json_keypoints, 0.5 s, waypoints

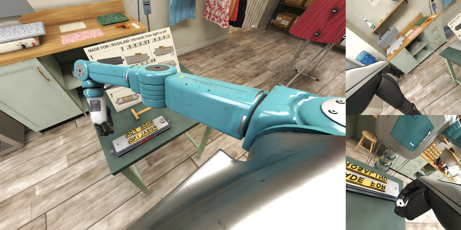R 504 -22 67, 0 1 -100, -85 52 0, 18, tips 16 30 124, 24 63 125, 6 63 125. L 504 353 420, 0 0 -100, -100 0 0, 96, tips 15 12 123, 21 -106 124, 4 -106 125. Base. Head -38 52. Camera 120 -46 520, 49 -38 -79, -61 -79 0
{"right": {"points": [503.5, -22.5, 186.8, 519.8, -31.6, 66.8, 487.5, -11.7, 66.9], "thumb": [15.6, 29.9, 124.3], "index": [24.2, 62.6, 125.5], "middle": [6.0, 62.9, 124.7]}, "left": {"points": [503.9, 352.5, 539.6, 445.8, 352.5, 419.6, 561.8, 352.6, 419.6], "thumb": [15.2, 12.0, 123.1], "index": [21.2, -105.7, 124.2], "middle": [4.1, -106.2, 125.3]}, "base": [0.0, 0.0, 0.000], "head": [-0.660, 0.906]}

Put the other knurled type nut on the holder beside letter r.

{"right": {"points": [459.1, -17.1, 184.7, 470.7, -14.1, 64.8, 448.4, -20.9, 64.7], "thumb": [16.4, 39.5, 121.8], "index": [23.1, 56.3, 123.6], "middle": [5.7, 59.0, 123.5]}, "left": {"points": [504.0, 352.2, 539.8, 445.9, 352.1, 419.8, 561.9, 352.2, 419.8]}, "base": [0.4, -0.3, 0.000], "head": [-0.658, 0.905]}
